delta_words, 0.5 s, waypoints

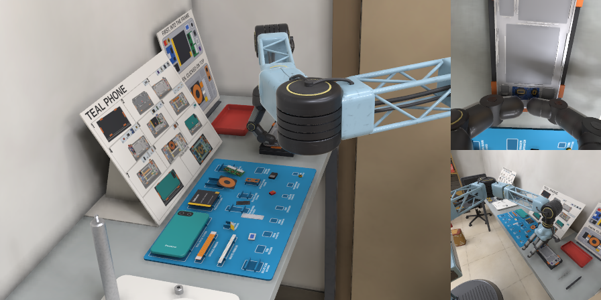R 87 733 1431, 1 100 -5, 95 -2 -31, 3, tips 0 -15 158, 30 118 163, 0 11 160, -30 119 162. Camera 759, -3 46 89, 100 7 0

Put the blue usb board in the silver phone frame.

R right 1 down 1 tipaway 3 tipleft 1 close 2t500500500i500504497m500498499r500500500
